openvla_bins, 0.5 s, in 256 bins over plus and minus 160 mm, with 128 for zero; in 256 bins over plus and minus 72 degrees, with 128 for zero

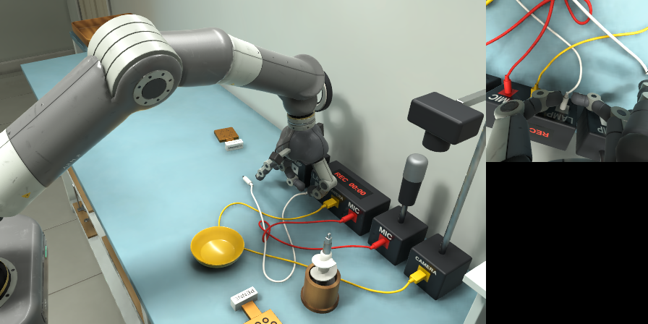R 149 69 1030, 13 85 51, -67 -30 68, 13, tips 0 -19 158, 30 124 157, 0 17 160, -30 124 157. Base. Camera 689, 0 -82 -57

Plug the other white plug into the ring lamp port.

92 105 120 137 112 125 29 128 128 128 128 128 128 128 128 128 128 128 128 128 128 128
